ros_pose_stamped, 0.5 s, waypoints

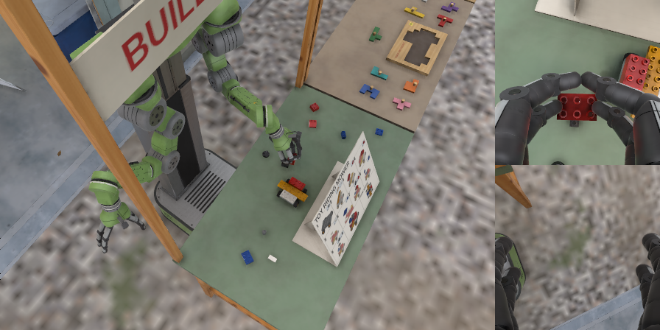R 158 -501 144, 20 -29 -94, -20 -95 25, 126, tips 18 -74 147, 18 74 147, -18 74 147, -18 -74 147. L 460 158 112, 52 19 -83, 33 -94 -1, 0, tips 18 10 142, 18 -4 141, -18 -24 147, -18 25 147. Base. Camera 759 -557 1387, -29 39 -87, 80 60 0
right_pose: {position: {x: 0.1577, y: -0.5015, z: 0.1438}, orientation: {x: 0.980, y: -0.089, z: 0.114, w: 0.135}}
right_gripper: {position: 0.1261}
right_thumb: {thumb_x: 0.0184, thumb_y: -0.0738, thumb_z: 0.1467}
right_index: {index_x: 0.0184, index_y: 0.0737, index_z: 0.1467}
right_middle: {middle_x: -0.0184, middle_y: 0.0737, middle_z: 0.1467}
right_ring: {ring_x: -0.0184, ring_y: -0.0737, ring_z: 0.1467}
left_pose: {position: {x: 0.4598, y: 0.1581, z: 0.1120}, orientation: {x: -0.943, y: -0.161, z: -0.286, w: 0.052}}
left_gripper: {position: 0.0000}
left_thumb: {thumb_x: 0.0184, thumb_y: 0.0101, thumb_z: 0.1423}
left_index: {index_x: 0.0184, index_y: -0.0041, index_z: 0.1406}
left_middle: {middle_x: -0.0184, middle_y: -0.0242, middle_z: 0.1470}
left_ring: {ring_x: -0.0184, ring_y: 0.0245, ring_z: 0.1468}
base: {forward: 0.0000, left: 0.0000, turn_left: 0.000}

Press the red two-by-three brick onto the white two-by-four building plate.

right_pose: {position: {x: 0.1578, y: -0.5016, z: 0.1437}, orientation: {x: 0.980, y: -0.089, z: 0.115, w: 0.135}}
left_pose: {position: {x: 0.5232, y: 0.0554, z: 0.1076}, orientation: {x: -0.956, y: -0.047, z: -0.289, w: 0.014}}
left_thumb: {thumb_x: 0.0184, thumb_y: 0.0096, thumb_z: 0.1415}
left_index: {index_x: 0.0184, index_y: -0.0030, index_z: 0.1403}
left_middle: {middle_x: -0.0184, middle_y: -0.0014, middle_z: 0.1390}
left_ring: {ring_x: -0.0184, ring_y: 0.0034, ring_z: 0.1391}
base: {forward: 0.0000, left: -0.0001, turn_left: 0.000}
